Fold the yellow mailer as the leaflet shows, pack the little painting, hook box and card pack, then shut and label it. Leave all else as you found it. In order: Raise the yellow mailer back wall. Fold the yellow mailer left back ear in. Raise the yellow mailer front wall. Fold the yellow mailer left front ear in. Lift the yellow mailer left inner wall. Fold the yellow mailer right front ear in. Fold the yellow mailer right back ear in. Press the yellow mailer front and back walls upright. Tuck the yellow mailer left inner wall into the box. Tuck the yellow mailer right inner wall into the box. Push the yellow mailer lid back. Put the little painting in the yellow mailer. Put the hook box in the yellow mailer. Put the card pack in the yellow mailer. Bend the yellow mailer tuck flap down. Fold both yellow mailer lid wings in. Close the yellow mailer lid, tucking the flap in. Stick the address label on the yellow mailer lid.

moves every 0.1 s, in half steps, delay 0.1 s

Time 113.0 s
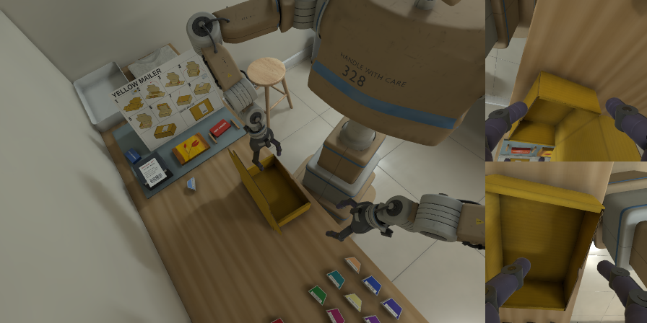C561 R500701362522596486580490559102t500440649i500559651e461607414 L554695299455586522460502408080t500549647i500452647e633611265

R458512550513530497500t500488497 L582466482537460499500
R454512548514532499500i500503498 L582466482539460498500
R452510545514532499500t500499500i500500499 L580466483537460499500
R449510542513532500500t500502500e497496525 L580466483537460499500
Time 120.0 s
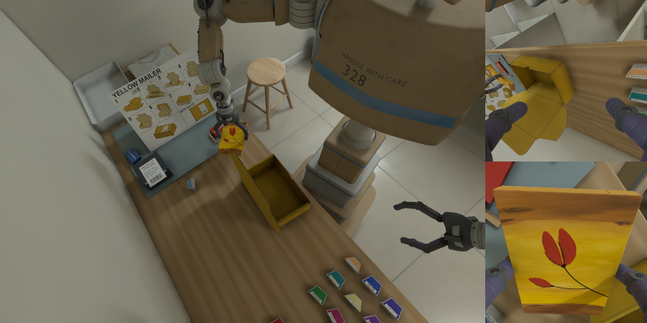C561 R471711393506598482599493492096t500442646i500555647e463610449 L589680291438570535519557420080t500549647i500452647e683609280

R604488429490446500500e484504424
R592492413491454502500e487512396
R582494400492462503500e492512379
R574496397492468503500e504510372
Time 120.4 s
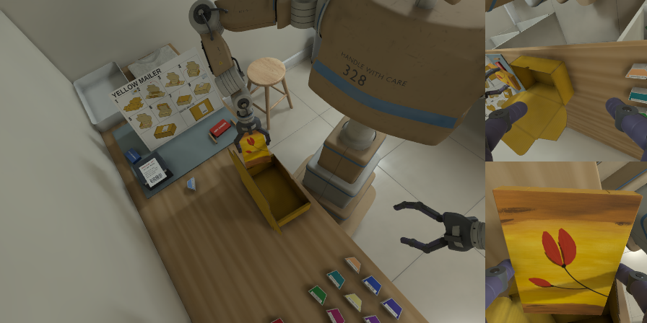C561 R491710374511597479596495527096t500442646i500555647e460612428 L589680291438570535519557420080t500549647i500452647e683609280

R563496392494472502500
R559496388494476502500
R555496389495480504500
R548498396495482504500
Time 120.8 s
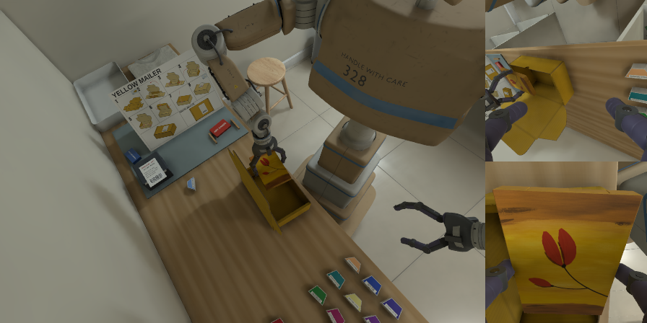C561 R503710353513597478590498543096t500442646i500555647e464613408 L590680291438570535519557420080t500549647i500452647e683609280

R531498435
R512496480
hold
hold
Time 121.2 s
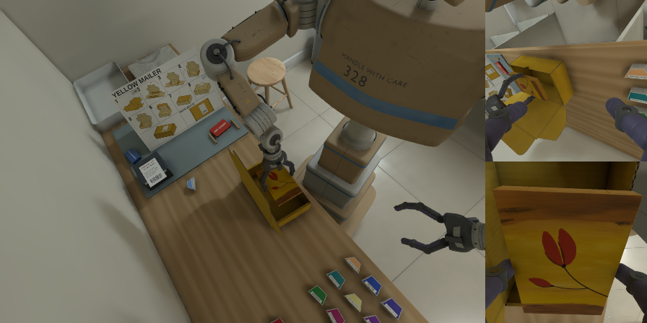C561 R509709341513597478587500549096t500442646i500555647e470615394 L590681291438570535519557420080t500549647i500452647e683609280

hold
hold
R498498501
R495498504
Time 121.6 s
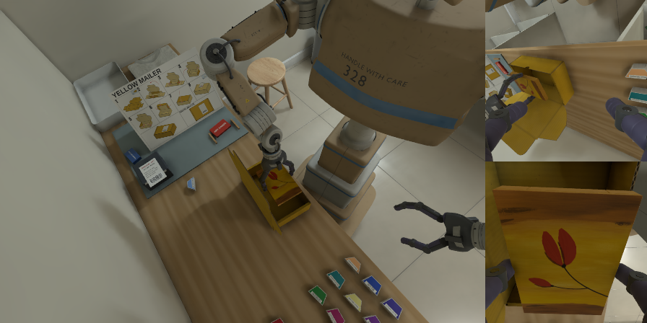C561 R508709341513597478587500548096t500442646i500555647e470615394 L590680291438570535519557420080t500549647i500452647e684609280

hold
hold
R500498503
hold
R493502498
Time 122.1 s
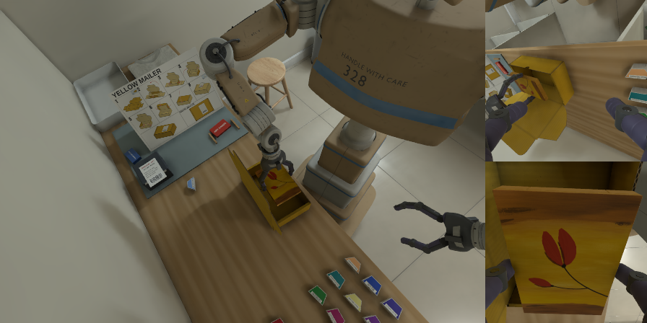C561 R508710341513597478588500548096t500442646i500555647e469615394 L590680291438570535519557420080t500549647i500452647e684609280

R478508492498498501500
R477522490
R486540495e510522490
R496554501500500500500
